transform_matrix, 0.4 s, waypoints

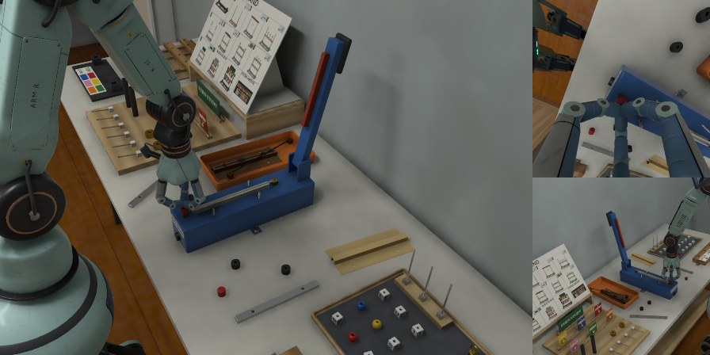R 274 63 109, 0 0 -100, 100 0 0, 0, tips 0 -8 133, 7 3 134, -6 4 134. Base. Camera 13 -769 863, 39 68 -62, 87 -49 0
matrix: 0.001 1.000 0.001 0.274 1.000 -0.001 0.002 0.063 0.002 0.001 -1.000 0.109; gripper: 0.000; thumb: 0.000 -0.008 0.133; index: 0.007 0.003 0.134; middle: -0.006 0.004 0.134
base: 0.000 0.000 0.000

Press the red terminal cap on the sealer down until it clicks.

matrix: 0.001 1.000 0.001 0.275 1.000 -0.001 0.002 0.063 0.002 0.001 -1.000 0.099; thumb: 0.000 -0.004 0.131; index: 0.001 0.000 0.131; middle: -0.001 0.000 0.131
